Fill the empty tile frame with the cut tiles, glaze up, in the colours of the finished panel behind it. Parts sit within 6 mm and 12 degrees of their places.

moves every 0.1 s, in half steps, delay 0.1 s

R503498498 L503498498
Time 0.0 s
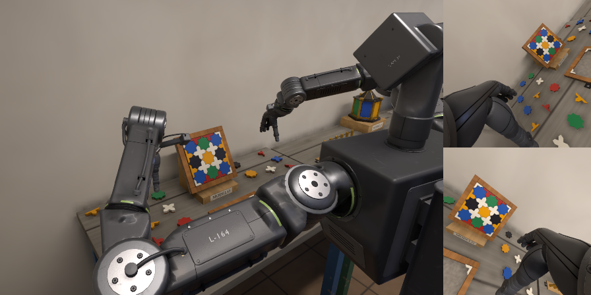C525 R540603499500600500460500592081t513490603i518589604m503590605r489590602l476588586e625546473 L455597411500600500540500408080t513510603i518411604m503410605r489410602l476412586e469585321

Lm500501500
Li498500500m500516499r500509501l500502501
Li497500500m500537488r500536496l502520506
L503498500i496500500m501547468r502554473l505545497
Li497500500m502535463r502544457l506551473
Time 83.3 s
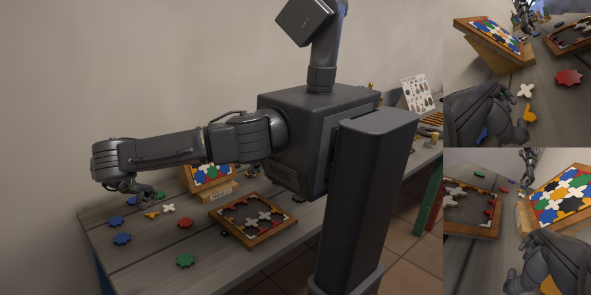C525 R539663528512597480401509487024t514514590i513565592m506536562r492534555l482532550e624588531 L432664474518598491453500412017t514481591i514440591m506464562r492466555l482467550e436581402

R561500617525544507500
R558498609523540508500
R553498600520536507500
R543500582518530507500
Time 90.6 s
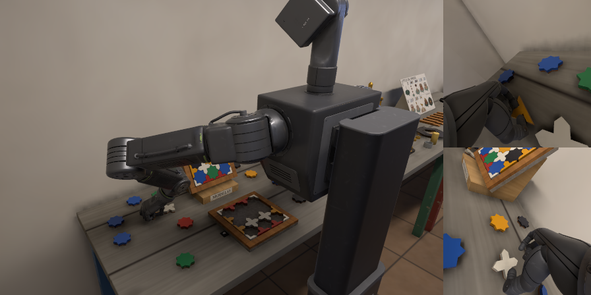C525 R555666562500600500405500531024t514514590i513565592m506536562r492534555l482532550e635584526 L434675472495598520596500527007t515477591i515449592m506464562r492466555l482467550e439586414

R498496501 L500498497t500493498i501506497m500500497l501500498
R483488520 L500486497
R466482542 L503472498t501493498i501508497m500500497r500500498l501500498
R454484556 L516458495500506500500m500500497r500500498
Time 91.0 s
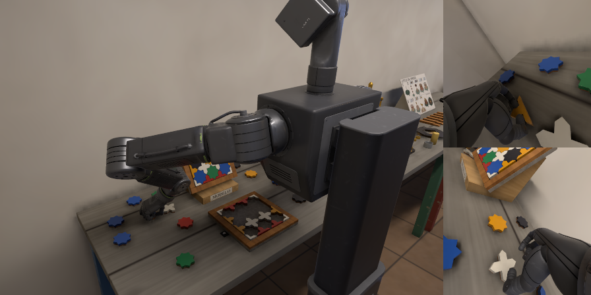C525 R554665564500600500405500531024t514514590i513565592m506536562r492534555l482532550e634584527 L434673472495598520596500527005t514475590i515450592m506464559r492466553l483467548e439586414

R454490556e442512525 L534452492500512500500r500500498l500500498e492472489
R466496542 L563448488500522500500m500500497r500500498l500500498e492454506
R481500524502500499500 L592452487500532500500e494438529
L617466491500540500500t500493497m500500498r500500498l500500498e505438564
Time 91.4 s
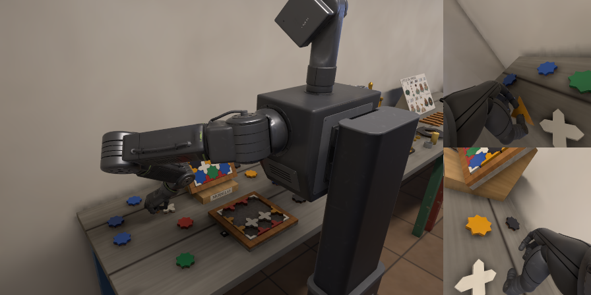C525 R547664573500600499405500531024t514514590i513565592m506536562r492534555l482532550e626586530 L441666471496598520598500519005t515475591i515450592m506464556r492466550l482467545e437581412

R500502503 L631482496500546500500e519446593
L638494505498548501500m500499498r500499498l500499499e535458618
L639498514497550500500e553466632
L638500525497550500500e566470637
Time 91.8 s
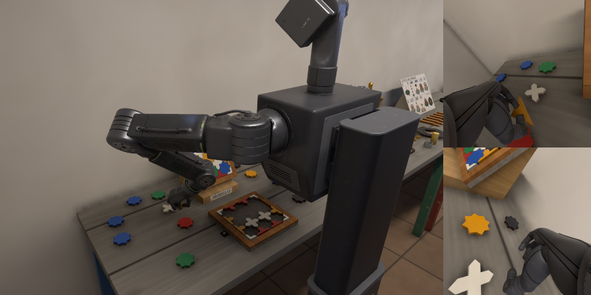C525 R547664574500600500405500531024t514514590i513565592m506536562r492534555l482532550e624587531 L466663472502598521599501489006t514475591i515450593m506463553r492465548l482466544e442570431

L636500534499550498500e579480631
L634500540500550500500e584490617
L633500546500550500500m500499500r500499499l500499499e582502598
L631500553499550498500e578512579
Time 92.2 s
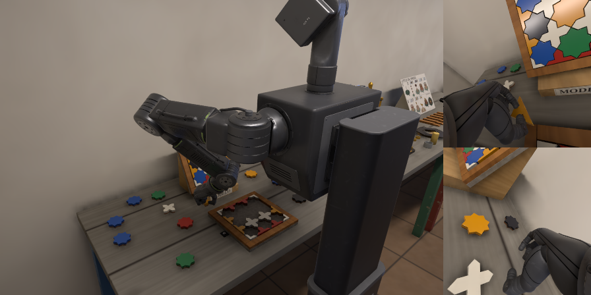C525 R547664574500600500405500531024t514514590i513565592m506536562r492534555l482532550e624586531 L486663478507598519593501464006t514475591i515450593m506463553r492465548l482466544e452568448

L629500557499548498500e565526559
L626498564500550497500e550540538
L621498567502548499500e538550524
L611498567502546499500e529558513
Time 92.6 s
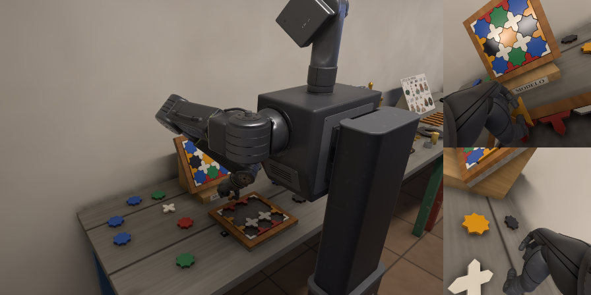C525 R547664574500600500405500531024t514514590i513565592m506536562r492534555l482532550e624587531 L511663489512598515577500437006t514475591i515450593m506462553r492464547l482465543e466574460

L597500560502540499500e531544515
L574502550502532499500
L552504536502524499500
L530506520
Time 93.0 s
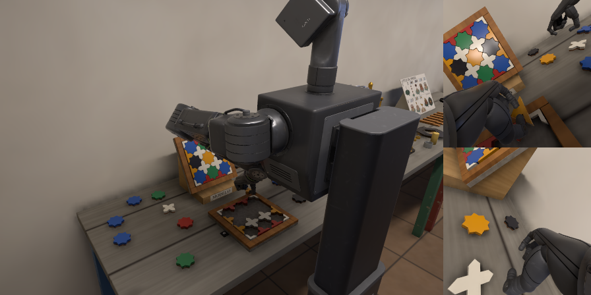C525 R547664574500600500405500531024t514514590i513565592m506536562r492534555l482532550e624587531 L524663498515598512564500423006t514475591i515450593m506462553r492464547l482465543e470579462

L514508509
hold
L500502500502502499500
L499500498
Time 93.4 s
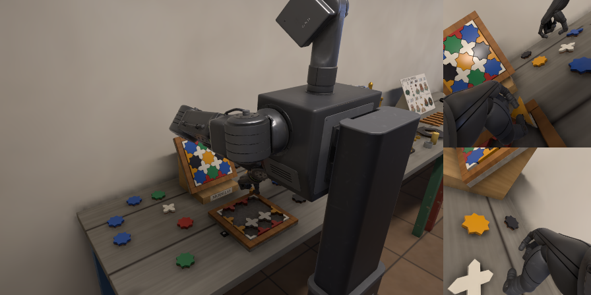C525 R547664574500600500405500531024t514514590i513565592m506536562r492534555l482532550e624587531 L527664500516598512561500420006t514475591i515450593m506462553r492464547l482465543e472581464

hold
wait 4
R499496496 L498500497
hold
hold
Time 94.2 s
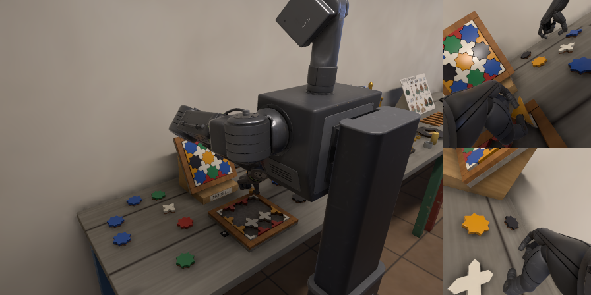C525 R547664574500600500405500531024t514514590i513565592m506536562r492534555l482532550e624587531 L527665500517598512560500420006t514475591i515450593m506462553r492464547l482465543e472581463

hold
B499500500
B490500500
B476500500
B465499501
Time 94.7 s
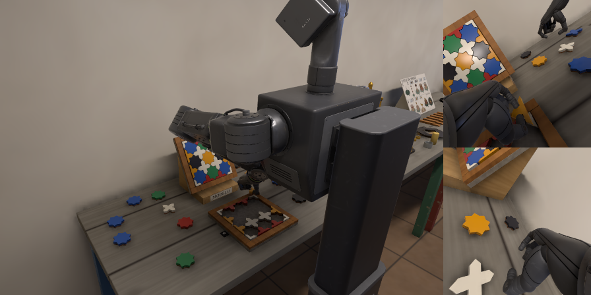C525 R548665572501600499405501531024t514514590i513565592m506536562r492534555l482532550e627586527 L528665498517598512560499420006t514475591i515450593m506462553r492464547l482465543e475581460

L506492488501500502500 B464499501
L504496492 B474500500
hold
hold
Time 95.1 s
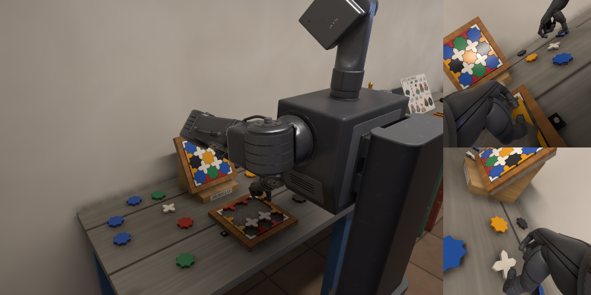C525 R558663559500600501405499531024t514514590i513565592m506536562r492534555l482532550e634587519 L538664485516598513560501420006t514475591i515450593m506462553r492464547l482465543e482581451

hold
hold
hold
hold
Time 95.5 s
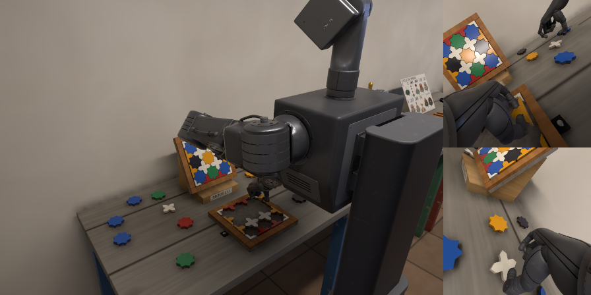C525 R555665563501600499405501530024t514514590i513565592m506536562r492534555l482532550e633587519 L535665489517598512560499420006t514475591i515450593m506462553r492464547l482465543e481581451

hold
hold
hold
hold
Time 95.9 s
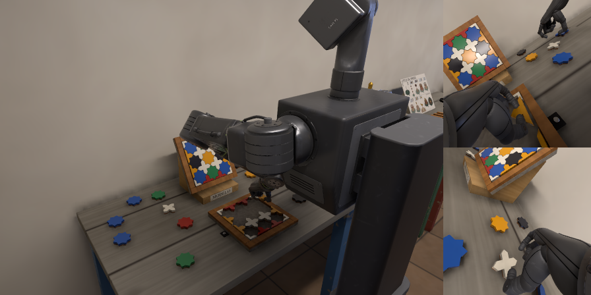C525 R556664561500600500405500531024t514514590i513565592m506536562r492534555l482532550e633586519 L536665487516598512560500420006t514475591i515450593m506462553r492464547l482465543e481581451

hold
hold
hold
R498518497 L497512500504498499500e494526489
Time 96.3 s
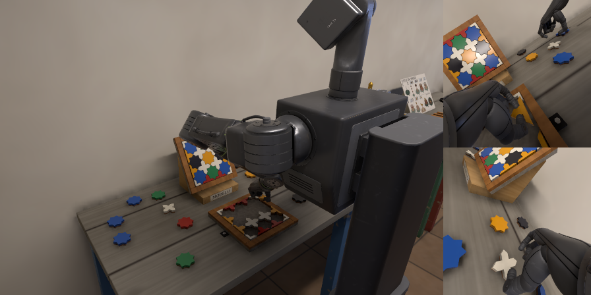C525 R556664561500600500405500530024t514514590i513565592m506536562r492534555l482532550e633586519 L536665487516598512560500420006t514475591i515450593m506462553r492464547l482465543e481581451

R496538498 L497526502509496498500e490548480
R496548498 L497532500509496498500e493556478
R498546497 L499530498e495550479
R500536497 L499522498e496540481
